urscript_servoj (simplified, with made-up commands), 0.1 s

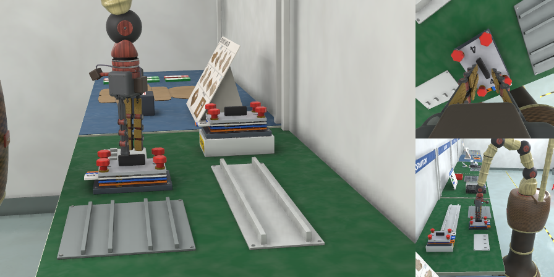R joints -6 23 44 100 3 13 29, 475 55 901, 0 1 -100, -44 -90 -1, 36. Torso joints 385. Base. Camera 469 -1563 1277, 12 97 -22, 99 -12 -2
servoj([-0.1131, 0.3985, 0.7624, 1.7493, 0.0607, 0.2293, 0.5074])
rq_move(186)
set_torso([0.385])
set_base([0.000, 0.000, 0.0000])

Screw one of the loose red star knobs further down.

servoj([-0.0732, 0.3384, 0.8105, 1.8226, 0.0085, 0.1735, 0.0383])
set_base([0.000, 0.000, 0.0001])
